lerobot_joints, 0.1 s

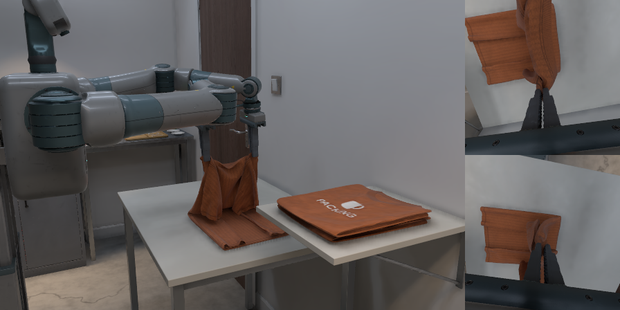R joints 90 -14 -85 70 83 -90 84, 574 245 1059, 9 7 -99, 0 100 7, 7. L joints 100 27 -105 68 -84 82 -140, 772 238 1056, 9 7 -99, 0 100 7, 5. Torso joints 776. Base. Camera 57 -1152 1411, 40 89 -23, 91 -41 -1
{"right_j1.pos": 89.8, "right_j2.pos": -13.8, "right_j3.pos": -84.9, "right_j4.pos": 70.4, "right_j5.pos": 83.3, "right_j6.pos": -90.2, "right_j7.pos": 83.9, "right_grip.pos": 5, "left_j1.pos": 99.6, "left_j2.pos": 26.8, "left_j3.pos": -105.1, "left_j4.pos": 67.7, "left_j5.pos": -84.5, "left_j6.pos": 82.0, "left_j7.pos": -140.1, "left_grip.pos": 4, "t1.pos": 775.6, "forward.pos": 0.0, "left.pos": 0.0, "turn_left.pos": 0.0}

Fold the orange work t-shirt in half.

{"right_j1.pos": 88.0, "right_j2.pos": -9.6, "right_j3.pos": -85.8, "right_j4.pos": 76.1, "right_j5.pos": 81.5, "right_j6.pos": -88.6, "right_j7.pos": 85.4, "right_grip.pos": 5, "left_j1.pos": 98.5, "left_j2.pos": 25.1, "left_j3.pos": -105.7, "left_j4.pos": 69.3, "left_j5.pos": -85.9, "left_j6.pos": 80.6, "left_j7.pos": -136.1, "left_grip.pos": 0, "t1.pos": 775.6, "forward.pos": 0.0, "left.pos": -0.2, "turn_left.pos": 0.0}
